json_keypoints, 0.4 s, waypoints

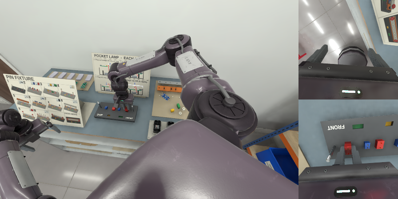R 491 -282 54, 0 0 -100, 83 55 0, 17. L 621 128 106, 0 0 -100, 0 -100 0, 110. Base. Head -49 52. Camera 106 -59 677, 40 -47 -79, -76 -65 0
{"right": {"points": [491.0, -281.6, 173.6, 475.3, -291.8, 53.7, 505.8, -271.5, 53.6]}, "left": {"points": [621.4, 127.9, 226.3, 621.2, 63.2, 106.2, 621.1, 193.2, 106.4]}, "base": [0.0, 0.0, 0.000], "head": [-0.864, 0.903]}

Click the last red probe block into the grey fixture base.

{"right": {"points": [490.1, -281.3, 163.2, 481.5, -287.0, 43.2, 498.2, -276.0, 43.2]}, "left": {"points": [621.4, 128.0, 226.6, 621.3, 63.1, 106.6, 621.2, 193.1, 106.7]}, "base": [-0.1, 0.0, 0.000]}
